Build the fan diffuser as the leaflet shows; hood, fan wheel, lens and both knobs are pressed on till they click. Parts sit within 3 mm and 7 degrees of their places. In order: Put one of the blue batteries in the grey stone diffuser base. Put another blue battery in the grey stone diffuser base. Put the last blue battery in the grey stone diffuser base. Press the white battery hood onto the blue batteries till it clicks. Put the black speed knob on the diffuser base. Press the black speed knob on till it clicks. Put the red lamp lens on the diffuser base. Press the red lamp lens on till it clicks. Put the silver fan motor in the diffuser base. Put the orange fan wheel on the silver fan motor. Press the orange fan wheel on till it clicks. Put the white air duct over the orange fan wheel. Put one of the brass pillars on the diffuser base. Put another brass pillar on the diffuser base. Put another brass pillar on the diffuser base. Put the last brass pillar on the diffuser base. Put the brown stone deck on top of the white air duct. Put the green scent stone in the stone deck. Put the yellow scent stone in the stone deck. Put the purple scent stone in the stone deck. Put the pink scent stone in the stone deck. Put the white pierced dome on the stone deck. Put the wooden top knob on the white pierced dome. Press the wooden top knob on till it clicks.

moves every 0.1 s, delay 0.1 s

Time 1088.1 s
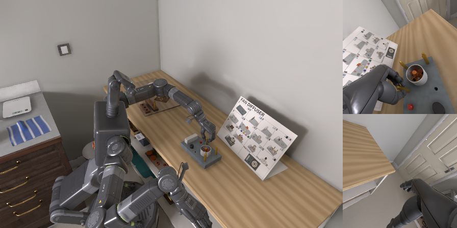C537 R519714367500600500587500451096t515488623i521606624m504606625r487607622l472604602e434708360 L549739506500600500415500552006t515466625i524445625m505445625r490457556l478458551e479691580

Lt500502500i500497500m500497500
L499497500t500506500i500492500m500493500r500501501l500501501e500495498
L499494500t500510500i500487500m500488500r500501504l500500503
L499488501t500512500i500485500m501486500l500501504
L498481502t500507499r500501507l501502506
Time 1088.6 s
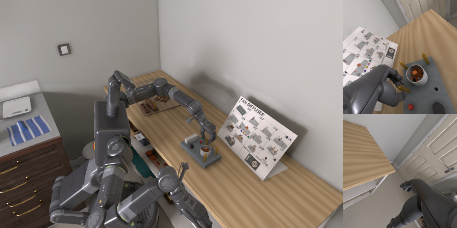C537 R519714367500600500587500451096t515488623i521606624m504606625r487607622l472604602e434708360 L549739505500600500415500552019t515472625i524438625m505438625r490458557l478458552e479689580

L494474507t500503499r500501505l501503504
L487471515500502500500t500501500r500501505l500501502
L476480530500503500500r500500502l500500502
L466491542500505500500r500500502e474497545
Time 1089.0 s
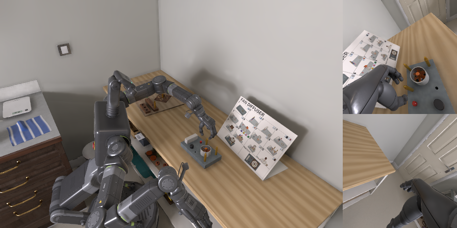C537 R519714367500600500587500451096t515488623i521606624m504606625r487607622l472604602e434708360 L547729508500600500415500553037t515479624i524427625m506428625r490460564l478461558e476685583

L462498548500506500500e468501549
L460499549500506500500e464502547
L461499548500505501500
L461499548500505501500l501501500
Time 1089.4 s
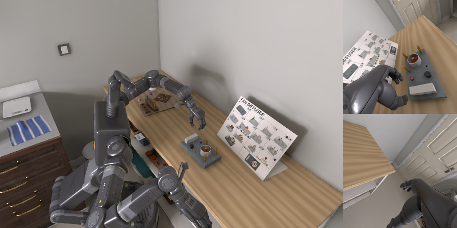C537 R519714367500600500587500451096t515488623i521606624m504606625r487607622l472604602e434708360 L532727527501600500419501559038t515480624i524427625m506427625r490460566l478460559e463685603

L461500548500506501500
L461499548500506501500
L461499548500506501500e451508529
L460500549500506501500e447508526
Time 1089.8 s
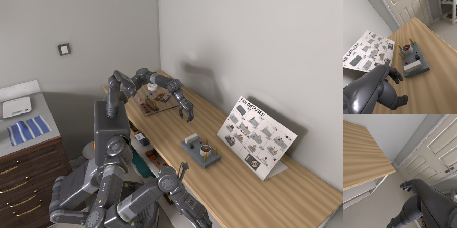C537 R519714367500600500587500451096t515488623i521606624m504606625r487607622l472604602e434708360 L516727547501600500424500565038t515480624i524427625m506427625r490460566l479461559e444690619

L461500549500506500500e445509522
L461500549500505500500
L461499549500505501500
L462499548500506501500
